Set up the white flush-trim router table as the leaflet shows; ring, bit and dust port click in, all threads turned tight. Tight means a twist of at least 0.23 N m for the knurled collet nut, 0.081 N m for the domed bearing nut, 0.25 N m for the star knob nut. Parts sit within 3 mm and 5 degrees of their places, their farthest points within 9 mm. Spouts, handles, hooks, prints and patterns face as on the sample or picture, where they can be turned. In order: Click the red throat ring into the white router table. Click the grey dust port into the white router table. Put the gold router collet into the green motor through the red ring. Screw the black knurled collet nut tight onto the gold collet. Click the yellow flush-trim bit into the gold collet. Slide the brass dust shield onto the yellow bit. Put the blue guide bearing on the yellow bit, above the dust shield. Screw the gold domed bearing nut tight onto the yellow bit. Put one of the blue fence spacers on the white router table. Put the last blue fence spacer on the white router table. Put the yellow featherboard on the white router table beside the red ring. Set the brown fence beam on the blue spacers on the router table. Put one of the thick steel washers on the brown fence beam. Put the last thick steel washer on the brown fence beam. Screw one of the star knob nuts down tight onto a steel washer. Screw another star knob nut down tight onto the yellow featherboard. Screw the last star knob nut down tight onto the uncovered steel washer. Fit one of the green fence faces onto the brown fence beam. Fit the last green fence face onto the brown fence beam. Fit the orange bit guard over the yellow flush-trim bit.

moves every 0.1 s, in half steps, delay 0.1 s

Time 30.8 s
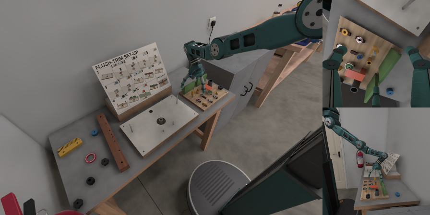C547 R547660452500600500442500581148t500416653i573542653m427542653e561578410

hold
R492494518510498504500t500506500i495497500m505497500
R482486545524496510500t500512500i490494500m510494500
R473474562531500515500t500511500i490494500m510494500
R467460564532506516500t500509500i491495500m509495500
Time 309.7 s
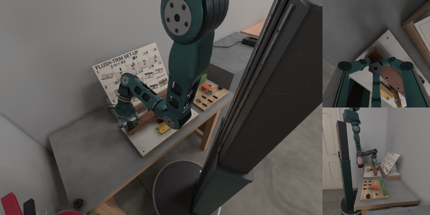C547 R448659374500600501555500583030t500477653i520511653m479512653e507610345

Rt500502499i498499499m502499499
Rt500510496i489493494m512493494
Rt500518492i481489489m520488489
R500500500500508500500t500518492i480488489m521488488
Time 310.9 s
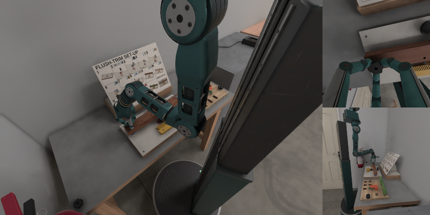C547 R448659374500600500597500477025t500479652i518510652m481511652e520610334

hold
R499498502500500500500
Rt500518491i478487487m522486486
Rt500507497i491495496m509494496
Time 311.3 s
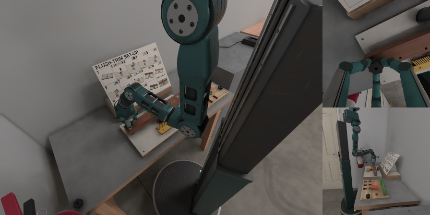C547 R448659374500600500597500474025t500479652i517510652m481511652e520610334

Rt500499500i501500500m499500500
Rt500499500
R500500500500496500500t500499500i501501500m499501500
R500502500500462500500t500498500i501501500m499501500
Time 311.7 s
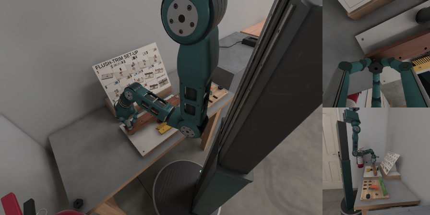C547 R448659374500600500598500478031t500477652i520511652m479512652e520610334

R500502500498420499500t500495500i505503500m497502500
R500500500500396500500t500490500i509505500m493504500
R500500500500388500500t500499500i499500500m501499500
R499500502500386500500t500499500m504498500
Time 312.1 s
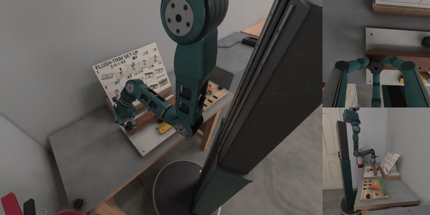C547 R448659374500600501587499550040t500471652i524514652m476514653e514611338

R499500502500388500500t500499500i496498500m504497500
R499498502499422502500t500498500i496498500m505497500
R500498500497466500500i496498500m505497500
R500500500i496498500m501500500
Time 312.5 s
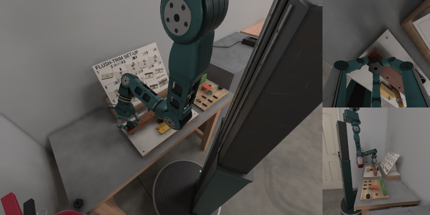C547 R448659374500600500555500583035t500469652i520512653m480512653e507610344

Rt500502499i497498499m504498498
Rt500512496i486492493m515491492
Rt500520492i476486485m526485484
Rt500521491i472484481m530483480
